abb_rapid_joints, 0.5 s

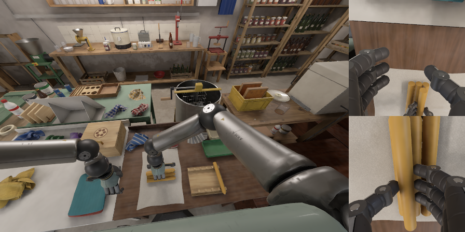R joints 77 -5 -122 87 -59 -14 1, 390 55 48, 4 -1 -100, -100 -2 -4, 18, tips 0 -19 145, 23 17 147, 0 17 147, -23 17 147. L joints 88 56 -125 129 -61 -23 -23, 332 265 133, 0 0 -100, 100 -1 0, 49, tips 0 34 145, 23 -33 147, 0 -33 147, -23 -33 147. Torso joints 889. Base. Camera 135 -6 816, 68 -8 -73, -11 -99 0
T_ROB_R: MoveAbsJ [76.6,-4.6,-122.1,87.2,-59.1,-14.4,1.4], vmax, fine, tool0;
T_ROB_R: g_MoveTo 18.3;
T_ROB_R: Set_thumb [0.0,-19.0,144.7];
T_ROB_R: Set_index [23.0,16.7,147.2];
T_ROB_R: Set_middle [0.0,17.0,146.8];
T_ROB_R: Set_ring [-23.0,17.1,146.8];
T_ROB_L: MoveAbsJ [88.4,55.8,-125.5,129.1,-60.5,-23.2,-22.9], vmax, fine, tool0;
T_ROB_L: g_MoveTo 49.2;
T_ROB_L: Set_thumb [0.0,34.2,144.8];
T_ROB_L: Set_index [23.0,-32.7,146.7];
T_ROB_L: Set_middle [0.0,-32.7,146.7];
T_ROB_L: Set_ring [-23.0,-32.7,146.7];
Set_torso [888.7];
Set_base [0.0,0.0,0.0];

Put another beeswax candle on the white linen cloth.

T_ROB_R: MoveAbsJ [76.1,-4.6,-122.3,85.9,-58.7,-13.5,0.3], vmax, fine, tool0;
T_ROB_R: g_MoveTo 3.6;
T_ROB_R: Set_thumb [0.0,-7.9,140.8];
T_ROB_R: Set_index [23.0,10.5,144.8];
T_ROB_R: Set_middle [0.0,11.6,144.9];
T_ROB_R: Set_ring [-23.0,12.1,145.2];
T_ROB_L: g_MoveTo 49.7;
T_ROB_L: Set_thumb [0.0,34.7,144.8];
T_ROB_L: Set_index [23.0,-33.1,146.8];
T_ROB_L: Set_middle [0.0,-33.1,146.8];
T_ROB_L: Set_ring [-23.0,-33.1,146.8];
Set_base [-0.2,0.0,0.0];
